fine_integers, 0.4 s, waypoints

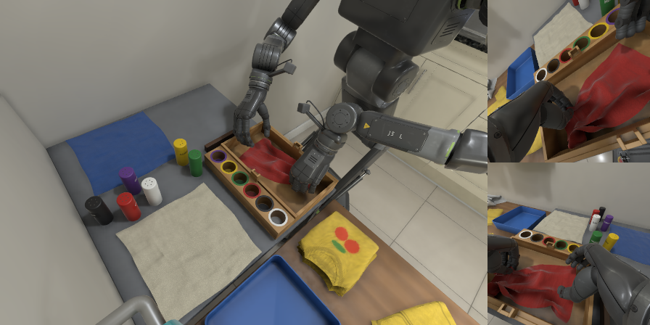R 423 30 86, -9 49 -86, 98 17 -1, 50, tips 14 15 124, 21 79 125, 4 79 125, -13 80 122, -28 81 110. L 374 184 32, -19 -5 -98, -95 -24 20, 0, tips 15 -47 121, 17 -59 126, 4 -53 124, -12 -51 122, -28 -53 109. Base. Camera 755 425 608, -37 -50 -78, -86 50 8
42321,2970,8593,-17354,-20655,-4596,4955,1444,1463,12428,2115,7897,12518,383,7938,12534,-1281,8011,12195,-2781,8140,10955,37374,18381,3163,23478,-18335,-1815,0,1486,-4713,12067,1707,-5875,12565,359,-5342,12358,-1244,-5117,12206,-2807,-5298,10939,0,0,0

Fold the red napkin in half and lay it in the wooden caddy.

42320,2965,8593,-17354,-20655,-4597,4981,1453,1439,12428,2108,7836,12521,390,7856,12529,-1278,8032,12197,-2704,8120,10950,37382,18497,4766,23588,-18423,-1767,10,1873,-6822,10940,1956,-3883,11746,475,-4847,12151,-1244,-5179,12205,-2798,-5294,10940,0,-2,-3
